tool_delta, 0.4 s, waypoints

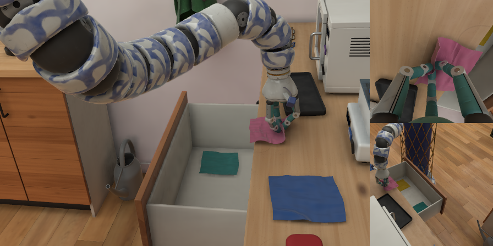R 213 635 1036, 7 100 -2, -93 8 37, 3, tips 0 -5 145, 10 7 147, -9 6 147. Camera 1557, -4 50 86, 100 8 0

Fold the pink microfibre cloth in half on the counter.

R502510478540495493498t500503499i498498499m500499499
